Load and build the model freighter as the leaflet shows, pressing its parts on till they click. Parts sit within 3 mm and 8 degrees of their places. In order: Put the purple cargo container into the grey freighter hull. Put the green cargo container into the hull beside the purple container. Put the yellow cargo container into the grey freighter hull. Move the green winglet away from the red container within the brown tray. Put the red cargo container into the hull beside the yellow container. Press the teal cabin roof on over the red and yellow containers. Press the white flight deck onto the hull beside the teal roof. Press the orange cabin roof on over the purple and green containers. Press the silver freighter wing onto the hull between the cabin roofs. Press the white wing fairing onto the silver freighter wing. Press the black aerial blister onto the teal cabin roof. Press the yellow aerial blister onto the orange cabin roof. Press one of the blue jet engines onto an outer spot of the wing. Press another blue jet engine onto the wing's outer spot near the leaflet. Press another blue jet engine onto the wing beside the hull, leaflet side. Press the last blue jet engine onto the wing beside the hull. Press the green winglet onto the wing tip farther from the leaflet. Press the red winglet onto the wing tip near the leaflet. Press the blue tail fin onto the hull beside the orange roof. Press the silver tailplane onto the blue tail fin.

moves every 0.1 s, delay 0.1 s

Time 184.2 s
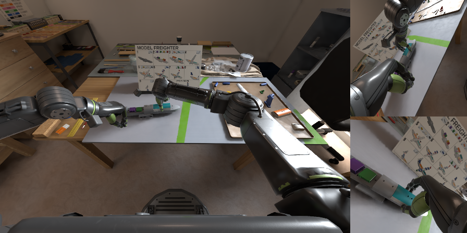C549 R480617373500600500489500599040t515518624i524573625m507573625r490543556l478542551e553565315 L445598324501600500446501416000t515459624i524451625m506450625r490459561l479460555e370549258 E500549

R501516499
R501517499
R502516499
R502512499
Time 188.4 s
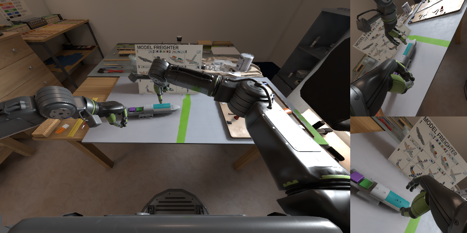C549 R481599372501600500488500599056t515511625i524582626m507582625r490541566l478539559e554555315 L445598324501600500446501416000t515459624i524451625m506450625r490459561l479460555e371549257 E500549

B535486501
B544483501
B548481501
B546481501
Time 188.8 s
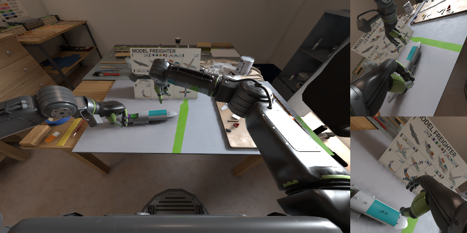C549 R481599372501600500489500599056t515511625i524582626m507582625r490541566l478539559e553555313 L446598324501600500446500416000t515459624i524451625m506450625r490459561l479460555e370549255 E500549

B539485501
B526490501
B511495501
hold
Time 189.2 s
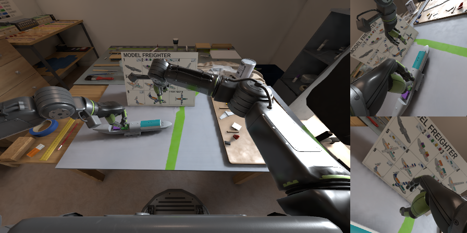C550 R480600370501600499488501599056t515511625i524582626m507582625r490541566l478539559e553555313 L445598323501600500446500416000t515459624i524451625m506450625r490459561l479460555e369549254 E500549

hold
hold
hold
hold
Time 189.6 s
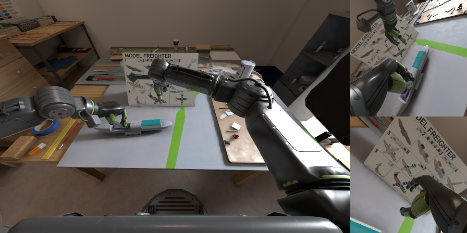C549 R481599372501600500488500599056t515511625i524582626m507582625r490541566l478539559e554555316 L445597324501600500446501416000t515459624i524451625m506450625r490459561l479460555e371549258 E500549

hold
R500498498
hold
hold
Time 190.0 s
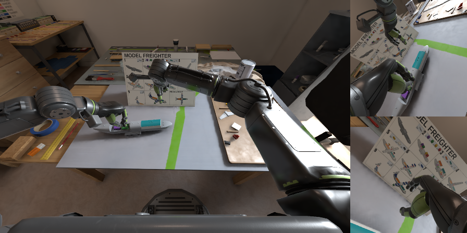C549 R480599371501600500488500599056t515511625i524582626m507582625r490541566l478539559e554555315 L445598324501600500446500416000t515459624i524451625m506450625r490459561l479460555e371549257 E500549

R511499496500498500500t500505500i500496500m500495500
R522499492500495500500
R535499487500492501500t500505500i500495500m500495500
R544499483500490501500
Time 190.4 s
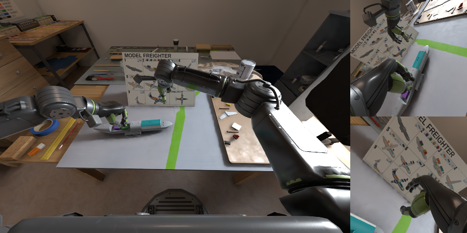C549 R487599369501600500483500599048t515515625i524578626m507578625r490541566l479539559e560556315 L445598324501600500446500416000t515459624i524451625m506450625r490459561l479460555e371549257 E500549

R553499481500488500500t501512498i500493498m500494498r500500498l500501498e560501487
R557499479499487500500t500503499i500497499m500498499r499500500l501500500
R559499478499487500500t500498500i500501500m500501500r500500501
R560499478499486500500m500503501l500500501
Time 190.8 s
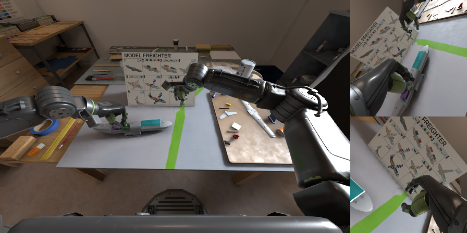C549 R510599361500600500466500594036t515522623i524573625m507573624r490540565l479539559e585557309 L445597324501600500446500416000t515459624i524451625m506450625r490459561l479460555e370549257 E500549

R560499478499486500500
R560499478499486500500e552498458
R559499478499486500500e548494454
R559499478499486501500
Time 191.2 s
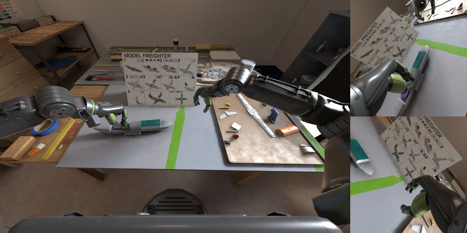C549 R535599352501600500447500585043t515518624i524575625m507576625r490541566l478539559e610558293 L445598324501600500446501416000t515459624i524451625m506450625r490459561l479460555e370549257 E500549

R559499478500487501500
R560499478500487500500
R559499478499486500500
R559499479499486500500
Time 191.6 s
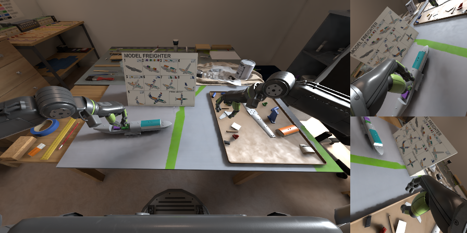C549 R561599343500600500431500572043t515518624i524575625m507576625r490541566l478539559e626556272 L445598324501600500446500416000t515459624i524451625m506450625r490459561l479460555e370549257 E500549

R559499479500486500500
R559499479500486500500
R559499479499486500500
R558500479499486500500
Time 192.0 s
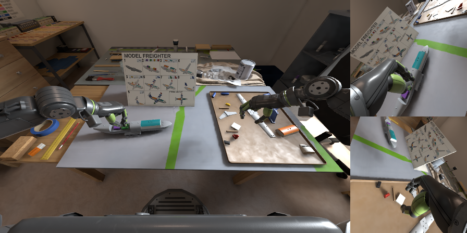C549 R587599334500600500417500556043t515518624i524575625m507576625r490541566l478539559e633554254 L445598324501600500446500416000t515459624i524451625m506450625r490459561l479460555e370549258 E500549

R558500479500486500500
R558500479500486499500
R558499479500486499500
R558499479499486500500
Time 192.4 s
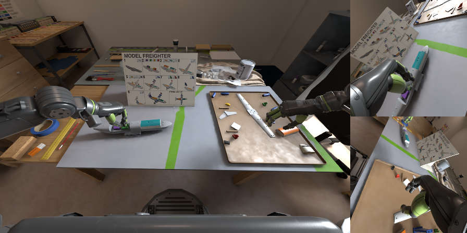C549 R613599325500600501407500538043t515518624i524575625m507576625r490541566l478539559e634552245 L445598324501600500446500416000t515459624i524451625m506450625r490459561l479460555e370549258 E500549

R558500479499486500500
R557501480499486499500
R556503480499487499500
R550508482499488499500e497504524
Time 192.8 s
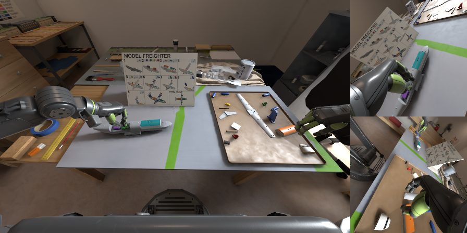C549 R639599316499600501402499518043t515518624i524575625m507576625r490541566l478539559e634553247 L445597324501600500446500416000t515459624i524451625m506450625r490459561l479460555e370549258 E500549

R534518488499491499500e495503521
R517526494499495498500
R506526498
R501520499
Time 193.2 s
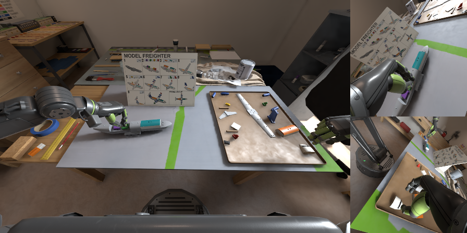C549 R652608311499600500400499508043t515518624i524575625m507576625r490541566l478539559e632555255 L445597324501600500446500416000t515459624i524451625m506450625r490459561l479460555e370549258 E500549

R500511500
hold
hold
hold
hold
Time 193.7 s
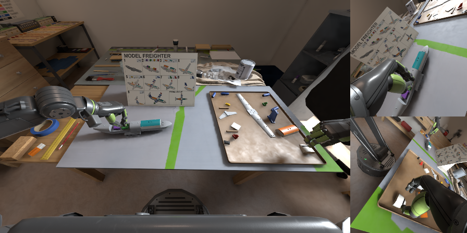C549 R653613311500600500400500508043t515518624i524575625m507576625r490541566l478539559e632556256 L445597324501600500446500416000t515459624i524451625m506450625r490459561l479460555e370549258 E500549

hold
hold
R497499500
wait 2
R499498500
